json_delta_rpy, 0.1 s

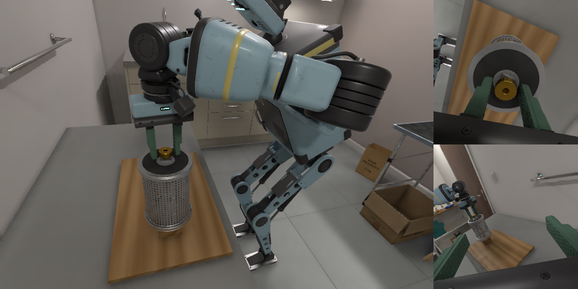R 372 -272 423, 65 76 -7, 75 -65 -9, 110. L 541 351 266, -1 -1 -100, 99 13 -1, 39. Base. Camera 570 761 533, -28 -81 -52, -95 29 7

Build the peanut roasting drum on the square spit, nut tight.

{"left": {"position": {"x": -0.1, "y": 0.0, "z": 0.0}, "rotation": {"roll": 0.1, "pitch": -0.5, "yaw": -12.9}, "grip": 0.14}}
